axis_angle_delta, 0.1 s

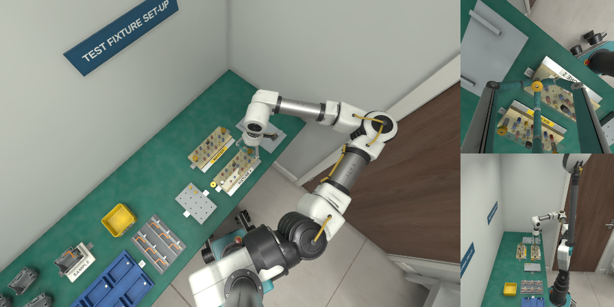R 431 -255 60, 0 0 -100, -49 87 0, 19, tips 0 -16 198, 14 8 199, -13 8 199. Base. Camera 151 -32 939, 33 -15 -93, -42 -91 0

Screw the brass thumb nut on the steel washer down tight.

position: 0.0 0.0 0.1; rotation: 0.00 0.00 -1.00 35.5; gripper: 0.4; thumb: 0.0 2.0 -0.7; index: -2.7 -1.5 -1.2; middle: 2.4 -1.9 -1.2
